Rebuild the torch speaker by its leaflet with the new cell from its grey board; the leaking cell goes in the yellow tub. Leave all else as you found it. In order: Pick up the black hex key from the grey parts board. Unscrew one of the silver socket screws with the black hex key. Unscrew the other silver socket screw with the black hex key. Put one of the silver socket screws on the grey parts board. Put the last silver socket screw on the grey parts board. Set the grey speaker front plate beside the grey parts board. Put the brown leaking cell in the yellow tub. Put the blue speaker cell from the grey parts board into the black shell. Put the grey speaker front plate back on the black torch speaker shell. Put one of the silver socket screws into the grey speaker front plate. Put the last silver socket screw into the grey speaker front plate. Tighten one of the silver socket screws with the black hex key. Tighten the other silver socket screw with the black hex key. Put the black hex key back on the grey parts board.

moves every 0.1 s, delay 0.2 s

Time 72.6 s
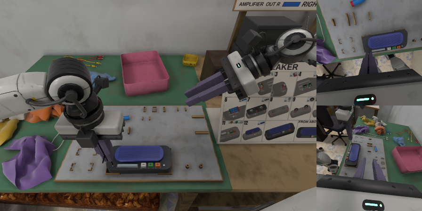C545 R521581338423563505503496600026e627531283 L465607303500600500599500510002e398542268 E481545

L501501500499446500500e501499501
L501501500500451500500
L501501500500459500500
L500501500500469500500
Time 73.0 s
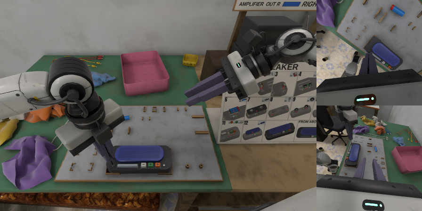C545 R521581338423563505503496600026e627531283 L465606303500600500561500580002e398542268 E481545

L500500500499479500500
L500499500499494500500
L500497500500507500500
L500495500500512500500
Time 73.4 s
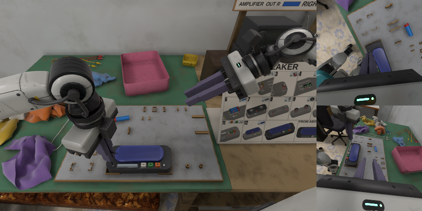C545 R521581338423563505503496600026e627531283 L465606303500600500524500597002e399542268 E481545

L500496500500512500500
L500498500500512500500
L500499499500515500500
L500500499500530500500
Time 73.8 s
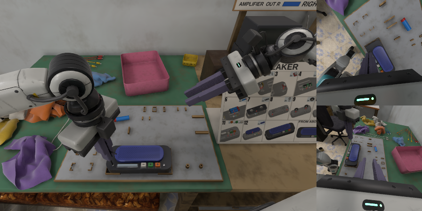C545 R521581338423563505503496600026e627531283 L465605303500600500540500592002e399542269 E481545

L499501500500546500500
L499501500500553500500
L499500500500555500500
L499500499500555500500
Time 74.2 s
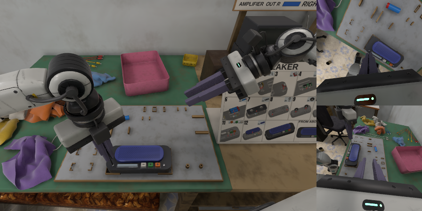C545 R521581338423563505503496600026e627531283 L465605303500600500581500559002e399542269 E481545

L499500500500555500500
L499500500500555500500
L499500501500555500500
L500500500500555500500
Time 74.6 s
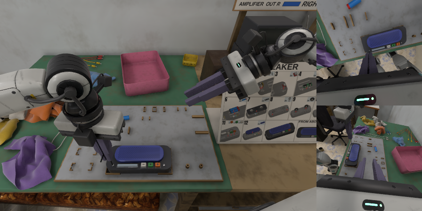C545 R521581338423563505503496600026e627531283 L464605303500600500598500480002e398541268 E481545

L500500501500555500500
L500500501500556500500
L499500501500555500500
L500500501500555500500
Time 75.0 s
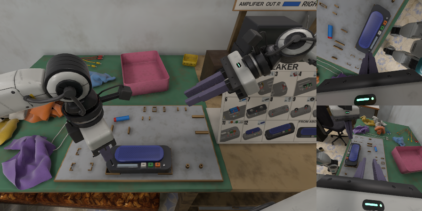C545 R521581338423563505503496600026e627531283 L464605303500600500551500414002e398541268 E481545

L500500501500555500500
L500500501500555500500
L500500500500555501500
L501500500500555501500
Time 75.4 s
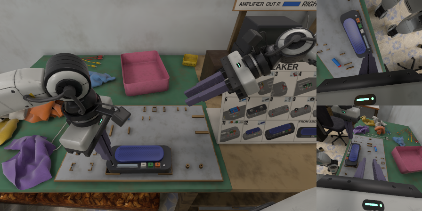C545 R521581338423563505503496600026e627531283 L464605304500600500471500404002e398541268 E481545

L501500501500556500500e501494501
L501500501500556500500
L501499500500555500500
L501500500500555500500
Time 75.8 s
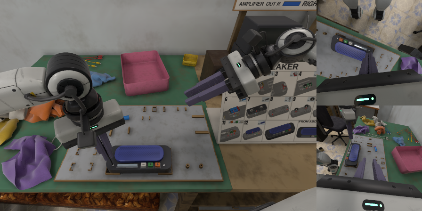C545 R521581338423563505503496600026e627530283 L464605304500600500410500457002e398540268 E481545

L501500500500555500500
L501500500500555501500
L501501499500553501500
L500503500500540500500
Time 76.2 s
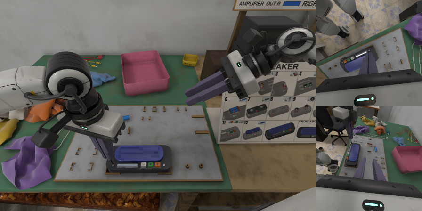C545 R521581338423563505503496600026e627531283 L465605304501600500407500538002e398540268 E481545

L500505500500526500500
L499504500500513500500
L500503500
hold
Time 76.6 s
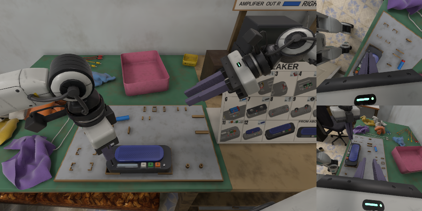C545 R521581338423563505503496600026e628531283 L465606304500600500439500580002e399540269 E481545

hold
L500501500500476500500
L500501500500453500500
L499501500500445500500
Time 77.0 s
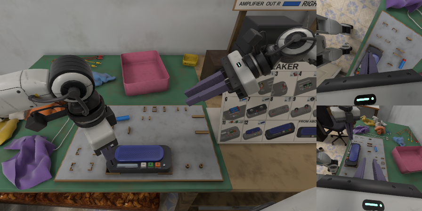C545 R521581338423563505503496600026e627531283 L465606304500600500437500578002e399540269 E481545

L499501500500444500500
L499501500500444500500
L499501500500444500500
L499501500500444500500
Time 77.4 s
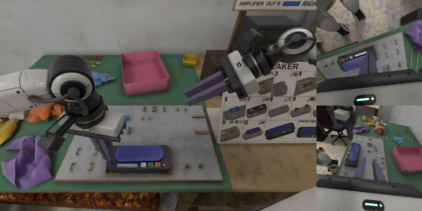C545 R521581338423563505503496600026e627531283 L465606304500600500400500508002e399541269 E481545

L499501500500444500500
L499501500500444500500
L499501499500443500500
L499501499501443500500
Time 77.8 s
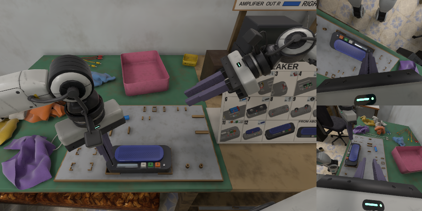C545 R521581338423563505503496600026e627531283 L464606304500600500426500432002e398541269 E481545

L499501499500444500500e499499499
L499501499500444500500
L500501499500444500500
L500501499500445500500
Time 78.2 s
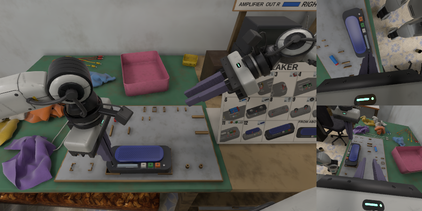C545 R521582338423563505503496600026e627531283 L464607303500600500502500400002e398543268 E481545

L500501499500445500500
L500501499500445500500
L500501499499445500500
L501501500499445500500
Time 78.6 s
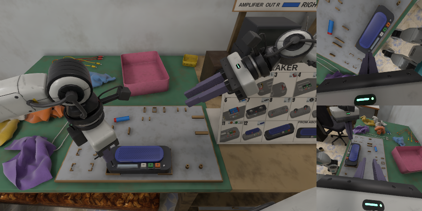C545 R521582338423563505503496600026e627531283 L464607303500600501575500434002e398544268 E481545

L501501500500445500500e501499501
L501501499500445500500
L501501500500445500500
L501501500499445500500
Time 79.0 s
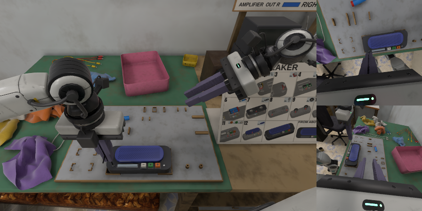C545 R521581338423563505504496600026e627530283 L465606303500600500599500511002e398544268 E481545

L501501500499446500500
L501501500500452500500
L500501500500459500500
L500501500500469500500
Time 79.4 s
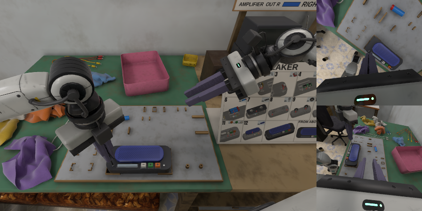C545 R521581338423563505503496600026e627531283 L465606303500600500561500580002e399544268 E481545

L500500500500479500500
L500499500500494500500
L500497500499507500500
L500495500499512500500
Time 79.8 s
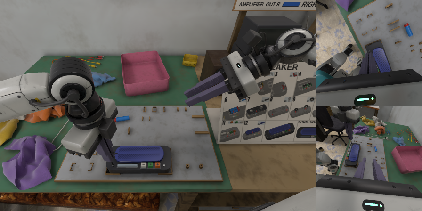C545 R521581338423563505503496600026e627531283 L465606303500600500524500597002e399545268 E481545

L500495500500513500500
L500498500501512500500
L500500499500515500500
L500501499500530500500
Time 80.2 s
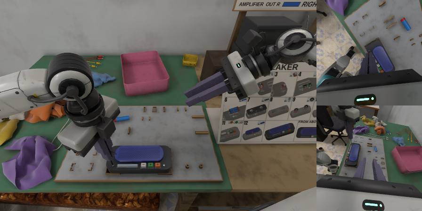C545 R521581338423563505503496600026e627531283 L465605303500600500541500591002e399544269 E481545

L500500500500546500500
L499500500500553500500
L499500500500555500500
L499500500500555500500
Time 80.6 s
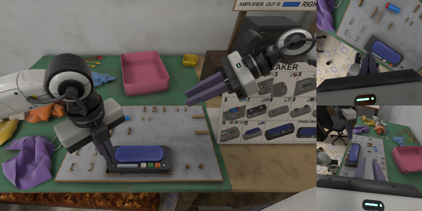C545 R521581338423563505503496600026e627531283 L465605303500600500581500559002e399544268 E481545

L499500500500555500500
L499500500500555500500
L499500500500555500500
L499500500500555500500
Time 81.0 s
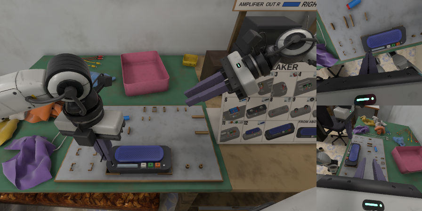C545 R521581338423563505503496600026e627531283 L464605303500600500598500480002e398543268 E481545

L500500501500555500500
L500500501500555500500
L500500501500555500500
L500500501500555500500
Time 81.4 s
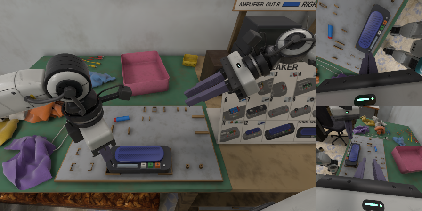C545 R521581338423563505503496600026e627531283 L464605303500600500551500414002e398543268 E481545

L500500501500555500500
L500500501500555500500
L500500501500555500500
L501500500500556500500
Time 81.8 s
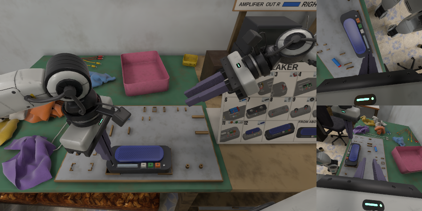C545 R521581338423563505503496600026e627531283 L464605304500600500471500404002e398542268 E481545

L501500500500556501500
L501500500500555501500
L501500501500555500500
L501500500500555500500
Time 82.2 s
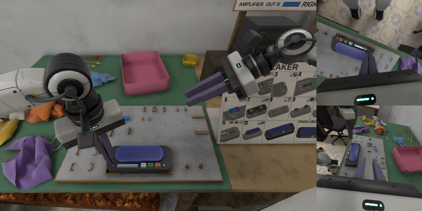C545 R521581338423563505503496600026e627531283 L465605304500600500410500457002e398542268 E481545

L500500500500555500500
L500500499500555500500
L500501499500553500500
L501503500500541500500
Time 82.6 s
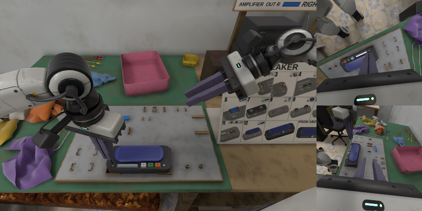C545 R521581338423563505503496600026e627531283 L465605304500600500407500538002e398542268 E481545

L501505500500526501500
L500504500500512501500
hold
L500501500
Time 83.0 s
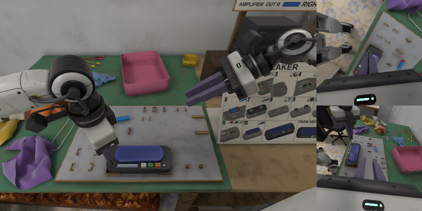C545 R521581338423563505503496600026e627531283 L465606304500600500439500579002e399542269 E481545

hold
L500501500500497500500
L500501500500479500500
L499501500500459499500e497498498
L499501500500449499500
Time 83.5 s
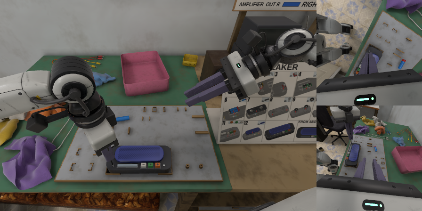C545 R521581338423563505503496600026e627531283 L465606304500600500439500579002e399542269 E481545

L499501500500447500500
L499501500500447501500
L499501500500447500500
L499501500500447500500
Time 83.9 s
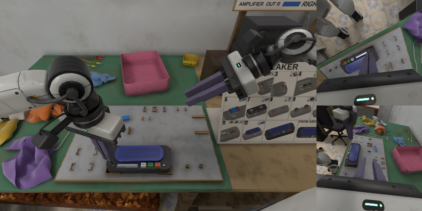C545 R521581338423563505503496600026e627531283 L465606304500600500403500522002e398542268 E481545

L499501500500447500500
L499501500500447500500
L499501500500448500500
L499501499500448500500
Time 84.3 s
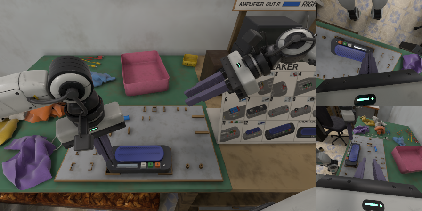C545 R521581338423563505503496600026e627531283 L464606304500600500411500455002e398542268 E481545

L499501499500447500500
L499501499500447500500
L499501499500448500500
L500501499500448500500
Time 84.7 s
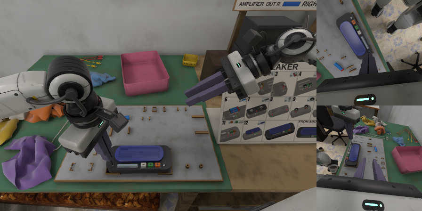C545 R521581338423563505503496600026e627531283 L464606304500600500478500402002e398543268 E481545

L500501499500447500500
L500501499499447500500
L500501499499447500500
L500501499500448500500
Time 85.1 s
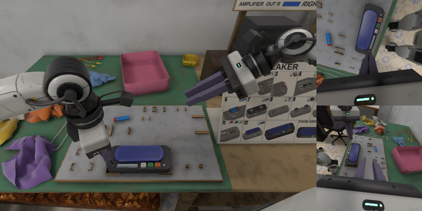C545 R521581338423563505503496600026e627531283 L464606303500600501553500415002e398544268 E481545

L500501499500448500500e500499500
L501501499499448500500
L501501500499448500500
L501501500499448500500
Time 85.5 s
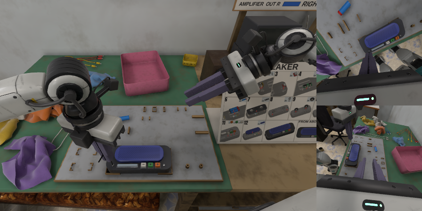C545 R521581338423563505503496600026e627531283 L464606303501600501598500479002e398545268 E481545

L501501500500449500500
L500501500500453500500
L500501500500460500500
L500501500499469500500
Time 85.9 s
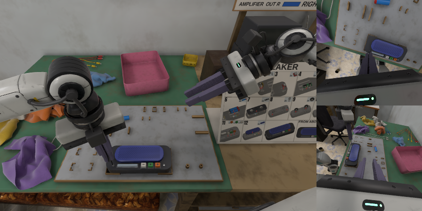C545 R521581338423563505503496600026e627531283 L465606303500600500584500554002e398545268 E481545

L500500500499479500500
L500499500500495500500
L500497500500508500500
L500495500500512500500
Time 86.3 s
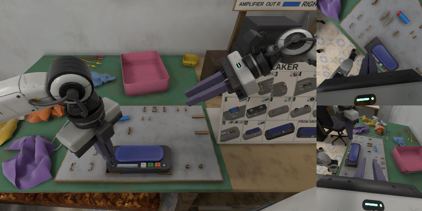C545 R521581338423563505503496600026e627531283 L465606303500600500550500587002e399546268 E481545

L500496500500512500500
L500498500500512500500
L500499500500511500500
hold
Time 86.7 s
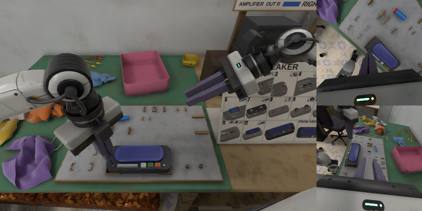C545 R521581338423563505503496600026e627531283 L465605303500600500562500579002e399545268 E481545

L500500500500502500500
hold
hold
L501495500500509500500
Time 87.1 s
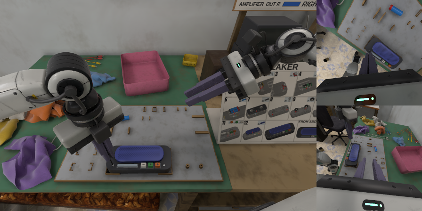C545 R521581338423563505503496600026e627531283 L465605303500600500570500572002e399545268 E481545

L503490500500521500500
L507488500500534500500
L510490500500545500500
L513494500500551500500
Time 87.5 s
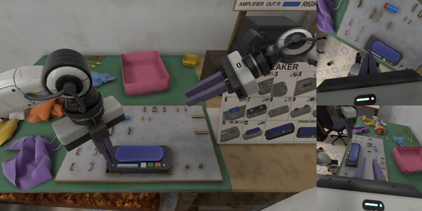C545 R521581338423563505503496600026e627531283 L465602303500600500580500560002e399544269 E481545

L515498501500552500500
L515500501500552500500
L515500500500551500500
L515500500500551500500
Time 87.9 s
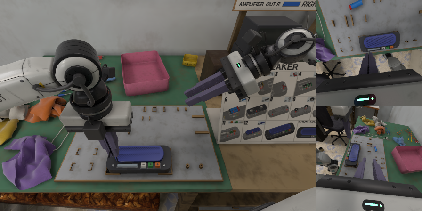C545 R521581338423563505503496600026e627531283 L471600303500600500600500492002e403542272 E481545

L515500500500552499500
L515500501500552499500
L515500501500552500500
L515500500500552500500
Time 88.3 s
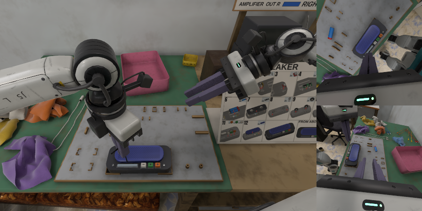C545 R521581338423563505503496600026e627531283 L477600303500600500565500424002e409542275 E481545

L515500500500552500500
L515500500500552500500
L515500501500552500500
L515500501500551500500
